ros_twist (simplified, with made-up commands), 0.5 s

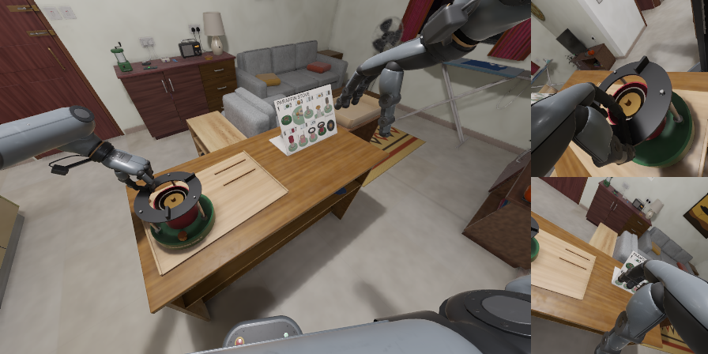R 439 -244 486, 0 0 -100, 97 25 0, 96, tips 17 -13 122, 29 106 123, 6 107 125, -18 107 121. L 556 340 208, 0 -2 -100, 10 99 -2, 26, tips 16 -15 124, 26 -69 125, 6 -45 63, -13 -42 56. Camera 130 -10 660, 68 -8 -73, -12 -99 0

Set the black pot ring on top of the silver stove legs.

right_twist: {linear: {x: 0.000, y: 0.000, z: 0.000}, angular: {x: 0.00, y: 0.00, z: 0.00}}
right_gripper: {position: 0.096}
right_thumb: {thumb_x: 0.000, thumb_y: 0.000, thumb_z: 0.000}
right_index: {index_x: 0.000, index_y: 0.000, index_z: 0.000}
right_middle: {middle_x: 0.000, middle_y: 0.000, middle_z: 0.000}
right_ring: {ring_x: 0.000, ring_y: 0.000, ring_z: 0.000}
left_twist: {linear: {x: -0.039, y: -0.004, z: 0.117}, angular: {x: 0.00, y: 0.00, z: 0.14}}
left_gripper: {position: 0.047}
left_thumb: {thumb_x: 0.000, thumb_y: 0.023, thumb_z: 0.000}
left_index: {index_x: 0.003, index_y: -0.039, index_z: 0.000}
left_middle: {middle_x: 0.000, middle_y: 0.001, middle_z: 0.020}
left_ring: {ring_x: 0.000, ring_y: 0.001, ring_z: 0.018}
